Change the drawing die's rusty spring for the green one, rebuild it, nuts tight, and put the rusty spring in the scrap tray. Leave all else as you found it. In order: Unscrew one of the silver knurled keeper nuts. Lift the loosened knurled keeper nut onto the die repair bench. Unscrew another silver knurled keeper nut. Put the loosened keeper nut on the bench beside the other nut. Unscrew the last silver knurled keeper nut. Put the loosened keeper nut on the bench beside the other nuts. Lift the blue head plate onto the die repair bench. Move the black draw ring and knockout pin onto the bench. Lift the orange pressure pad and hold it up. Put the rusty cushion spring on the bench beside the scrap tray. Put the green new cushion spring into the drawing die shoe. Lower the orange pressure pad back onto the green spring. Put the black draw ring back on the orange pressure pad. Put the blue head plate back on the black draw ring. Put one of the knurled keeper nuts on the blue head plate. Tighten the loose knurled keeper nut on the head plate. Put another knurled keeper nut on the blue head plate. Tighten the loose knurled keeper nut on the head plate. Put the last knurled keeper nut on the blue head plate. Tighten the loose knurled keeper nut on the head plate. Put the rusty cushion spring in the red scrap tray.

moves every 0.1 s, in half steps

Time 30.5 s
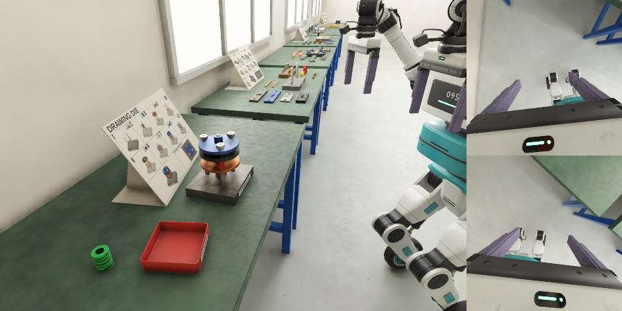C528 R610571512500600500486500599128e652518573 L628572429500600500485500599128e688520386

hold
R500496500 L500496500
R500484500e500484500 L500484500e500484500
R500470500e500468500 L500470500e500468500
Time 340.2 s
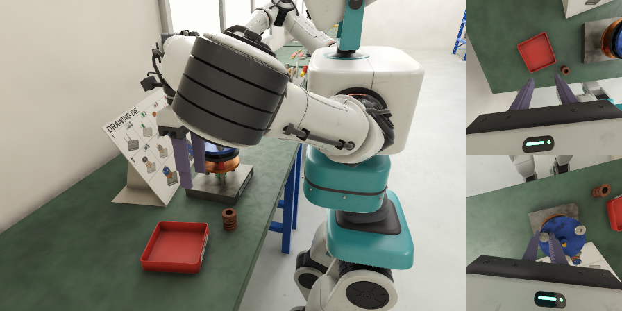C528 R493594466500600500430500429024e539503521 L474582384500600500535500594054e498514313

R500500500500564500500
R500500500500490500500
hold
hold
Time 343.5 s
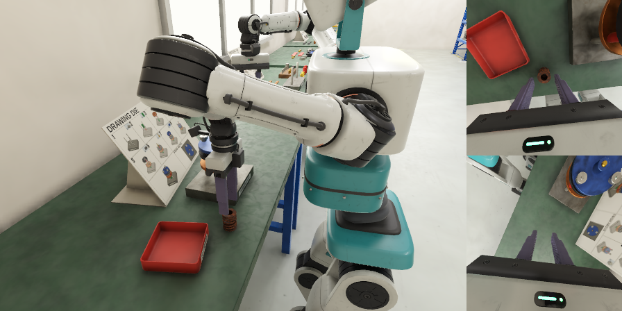C528 R511580506499600499400499498039e578517547 L491617405500600500535500594054e482516338

R537500578
R528500559
R517500539
R508500520
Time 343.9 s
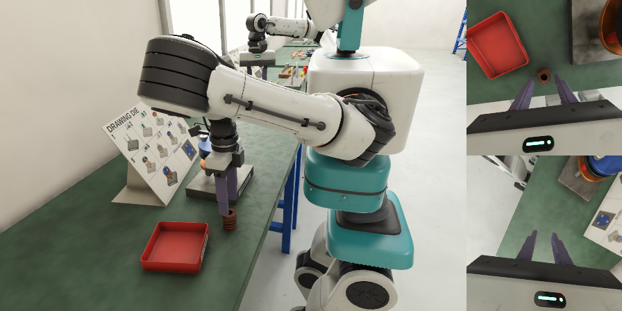C528 R519580521499600499400499498039e587526551 L491617405500600500535500594054e482516338

hold
hold
hold
hold
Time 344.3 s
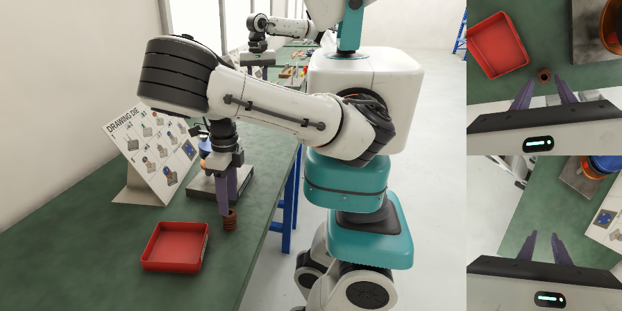C528 R519580522500600500400500498039e587526551 L490617404500600500535500594054e482516338

hold
L500502500
hold
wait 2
L499514501
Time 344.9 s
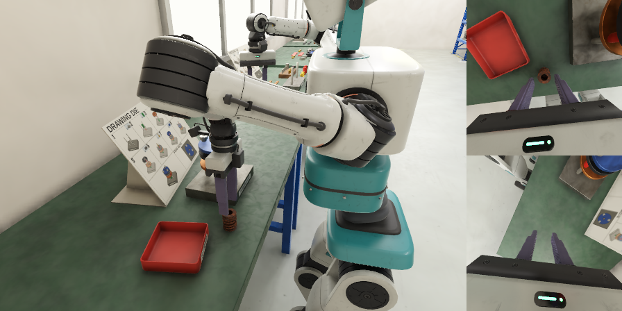C528 R519580522500600500400500498039e587526551 L490617404500600500535500594054e482516338

L499528501
L500538500
L500542500
L500536500500502500500
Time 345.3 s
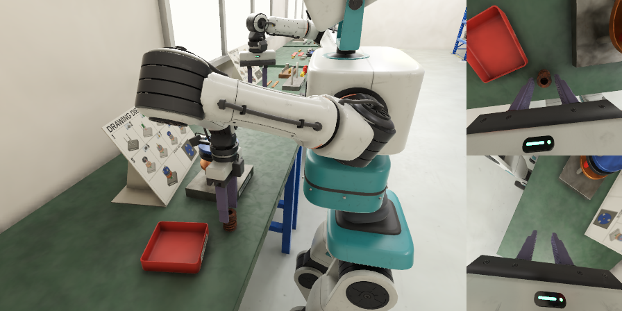C528 R519580522500600500400500498039e587526551 L490625405500600500535500594054e479520340

L500524500500502500460e491520503
L500510500500500500460e494514497
L500502500501498501460
L500500500500498500460
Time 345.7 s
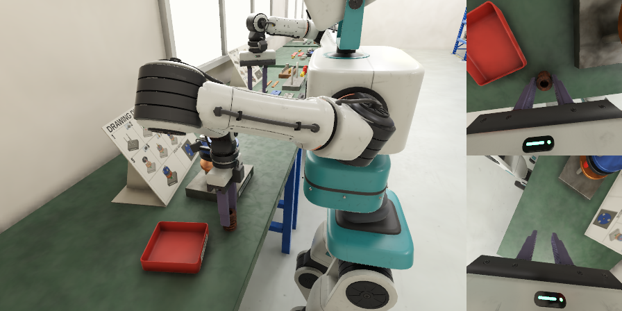C528 R519580522500600500400500498039e587526551 L490628405500600500535500594039e478523341

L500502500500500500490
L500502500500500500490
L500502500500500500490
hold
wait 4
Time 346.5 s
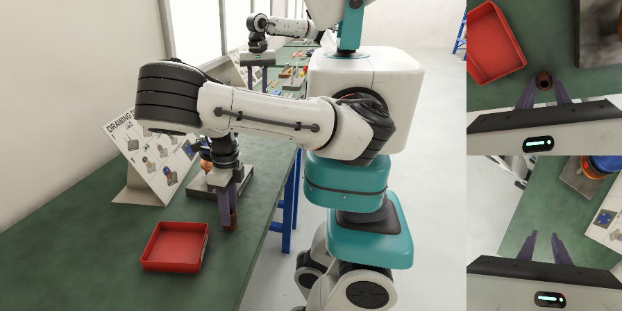C528 R519580522500600500400500498039e587526551 L490628405500600500535500594039e478523341

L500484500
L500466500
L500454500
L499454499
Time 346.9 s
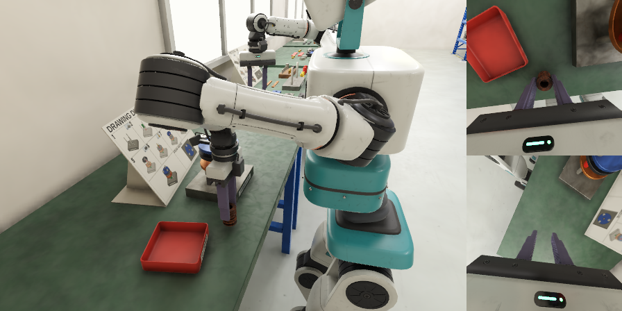C528 R519580522500600500400500498039e587526551 L490622405500600500535500594039e479520338

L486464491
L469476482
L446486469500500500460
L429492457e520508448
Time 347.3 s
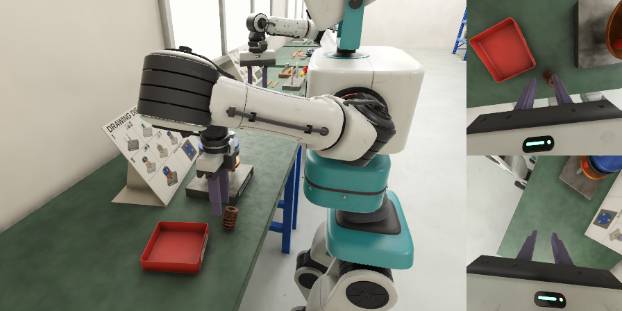C528 R519580522500600500400500498039e587526551 L484616401500600500535500594040e483520331

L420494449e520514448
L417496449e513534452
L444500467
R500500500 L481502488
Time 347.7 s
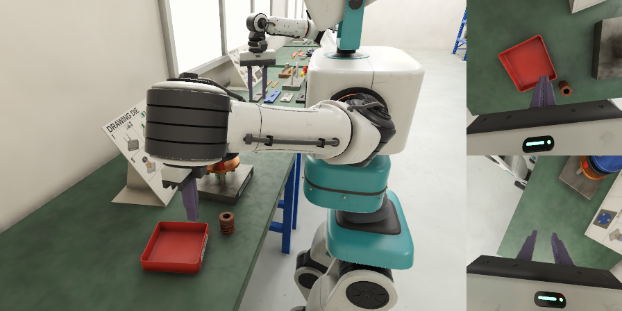C528 R519580522500600500400500498039e587526551 L468615391501600500535499594000e486525321

hold
L501500501500500500540
L510500505500500500540
L528500512500500500540
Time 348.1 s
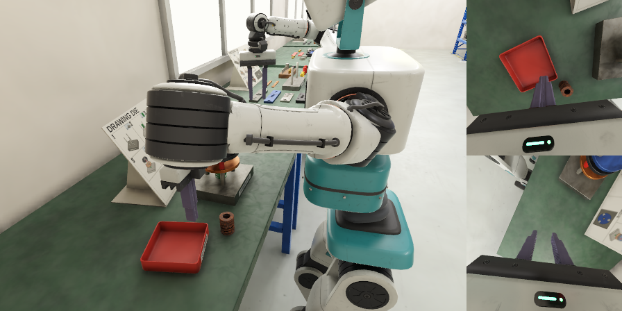C528 R519580522500600500400500498039e587526551 L469615391501600500535500594008e486525321

L552500526500500500540
L572502536500500500524
L577504535
L567506530500500500500
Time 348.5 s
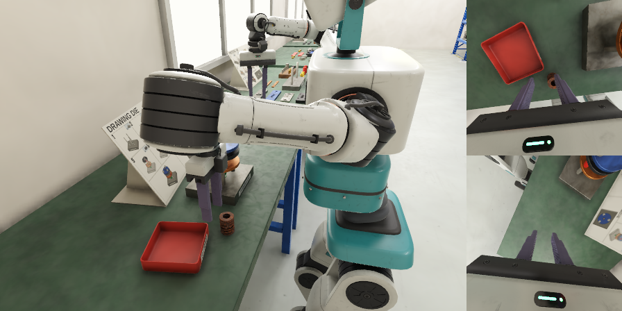C528 R519580522500600500400500498039e587526551 L482616398500600500535500594054e483523327

L545508521e491488531
L524508511
L510504505
hold
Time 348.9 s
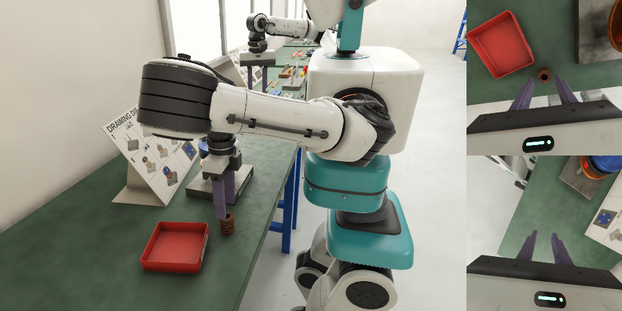C528 R519580522500600500400500498039e587526551 L489617401500600500535500594054e482521332

hold
L500504500
L500516500
L499528501
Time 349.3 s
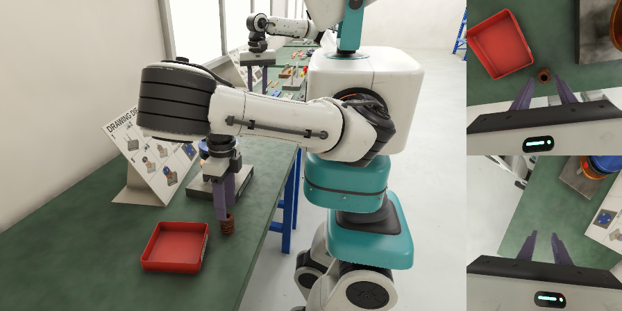C528 R519580522500600500400500498039e587526551 L489619401500600500535500594054e481522332

L499538501
L500542500
L500534500
L500522500501502501460
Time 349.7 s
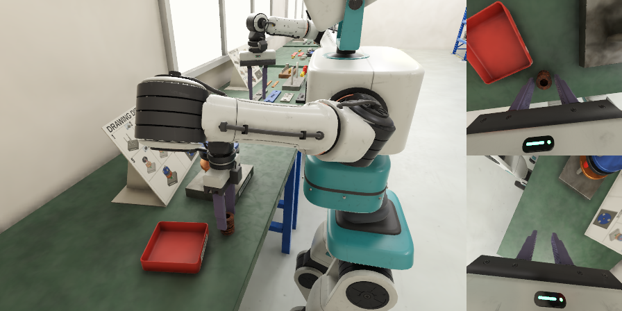C528 R519580522500600500400500498039e587526551 L489627401500600500535500594054e479526334

L500512500501502501460
L501504499500498500460
L500500500500498500460
L500500500500500500490
L500500500500500500490
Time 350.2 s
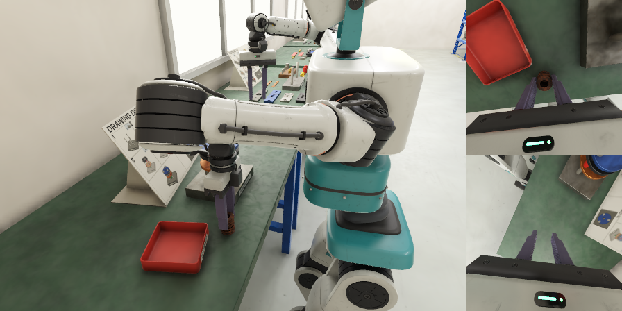C528 R519580522500600500400500498039e587526551 L489628401500600500535500594038e479527334

L500500500500500500490
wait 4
L500484500
L500466500
L500448500
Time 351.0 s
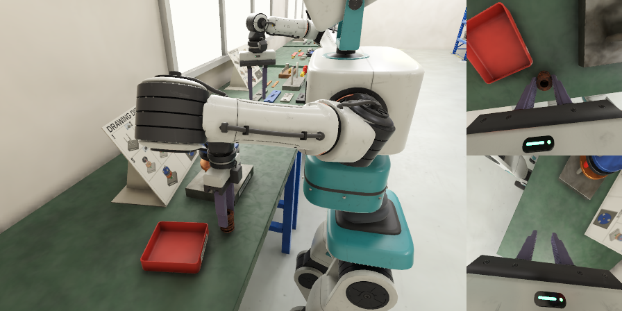C528 R519580522500600500400500498039e587526551 L489625401500600500535500594038e480526333

L497440500e517464489
L488446493e519470482
L472460485
L447474473
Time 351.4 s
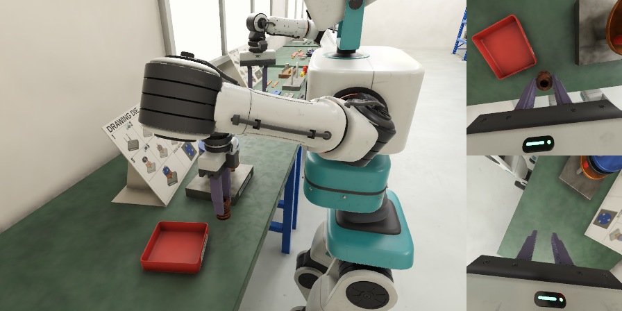C528 R519580522500600500400500498039e587526551 L486614399500600500535500594038e484520328

L428484464
L418492456
L415498453
L419506458
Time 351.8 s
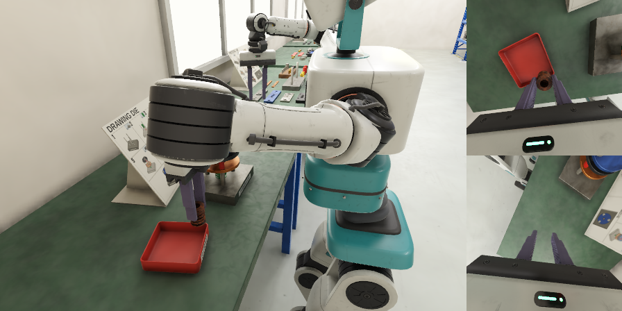C528 R519580522500600500400500498039e587526551 L469611390501600501535499594038e487524320

L429512462
L448516474e500506497
L471516486
L487508495
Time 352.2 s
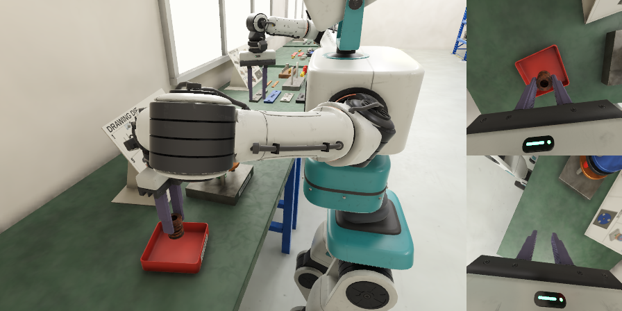C528 R519580522500600500400500498039e587526551 L457615384500600501535499594038e487526318

hold
L500500500
hold
L501502501
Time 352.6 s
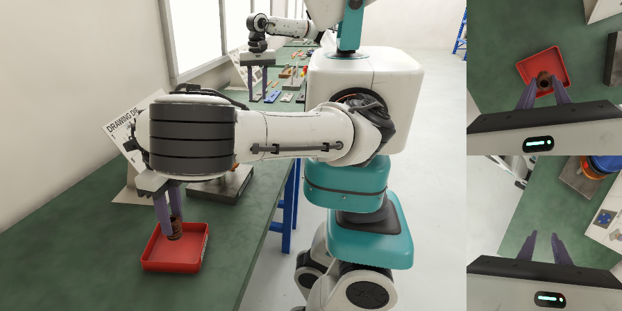C528 R519580522500600500400500498039e587526551 L457615384500600500535500594038e487527318

L501518501
L500534500
L499544499
L500542500e492532500
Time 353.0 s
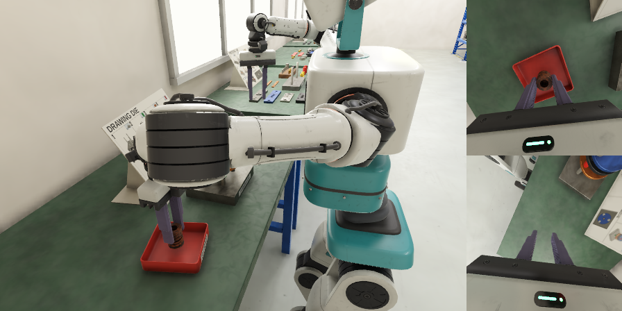C528 R519580522500600500400500498039e587526551 L457622384500600500535500594038e486529319

L501530501e494528497
L500516500
L500508500
L500508500500500500516
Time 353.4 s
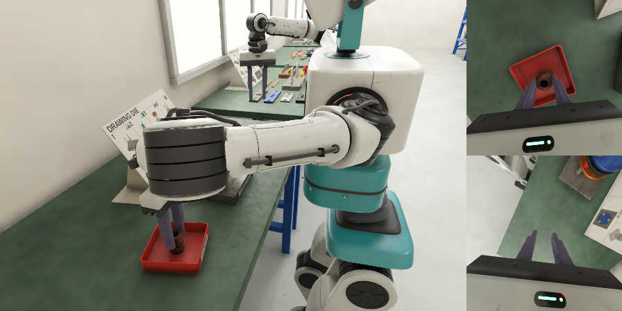C528 R519580522500600500400500498039e587526551 L457627384500600500535500594038e485533319

L500506500
hold
hold
hold
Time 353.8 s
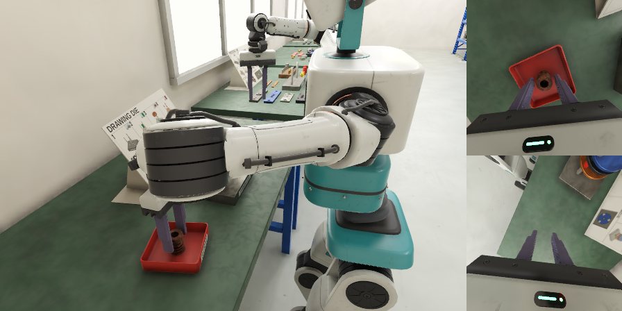C528 R519580522500600500400500498039e587526551 L457627384500600500535500594054e485534319

hold
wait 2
L500482500
L500460500
L500434500
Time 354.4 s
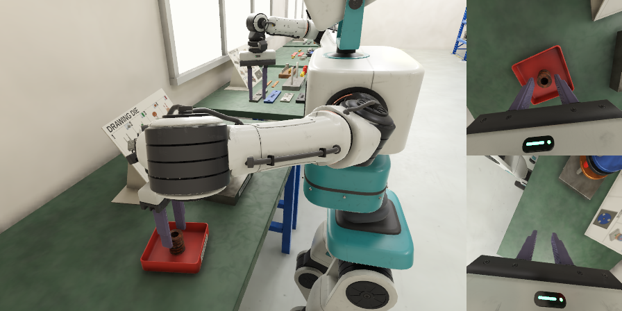C528 R519580522500600500400500498039e587526551 L457622384500600500535500594054e486532318

L500414500
L501406499e516464493
L500412500e514464498
R500500500 L500432500
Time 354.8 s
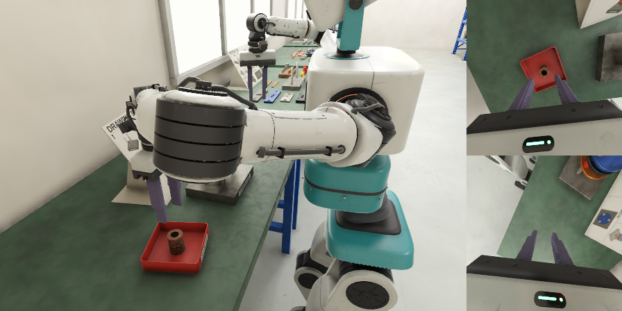C528 R519580522500600500400500498039e587526551 L457602384500600501535500594054e489525316

L500454500
L500478500
hold
hold
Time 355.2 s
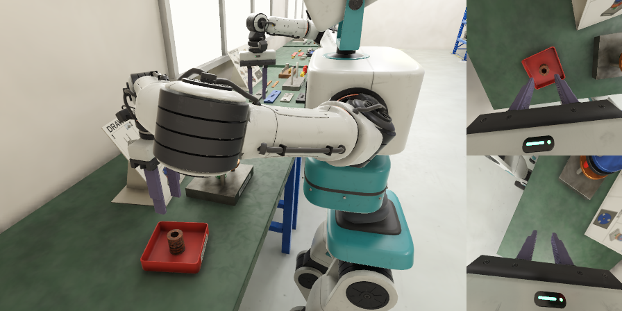C528 R519580522500600500400500498039e587526551 L457598384500600500535500594054e490524316

hold
hold
L500500500
hold
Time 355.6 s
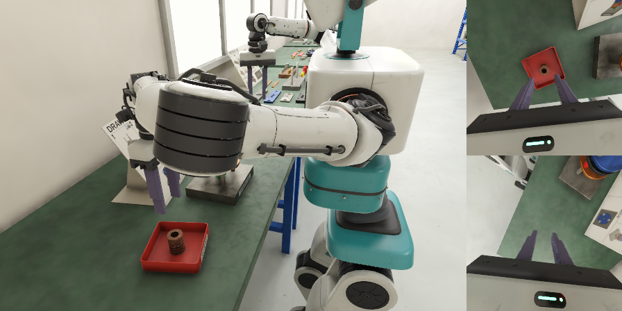C528 R519580522500600500400500498039e587526551 L457598384500600500535500594054e490524316

hold
hold
hold
hold
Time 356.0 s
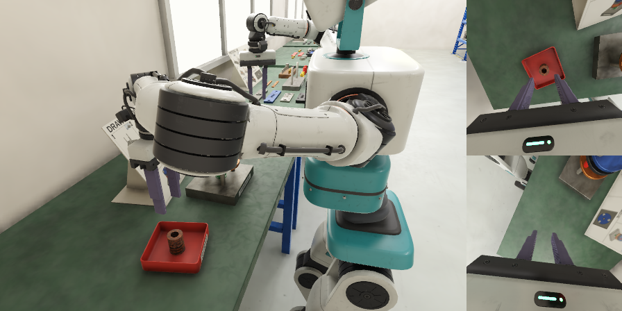C528 R519580522500600500400500498039e587526551 L457598384500600500535500594054e490524316

done
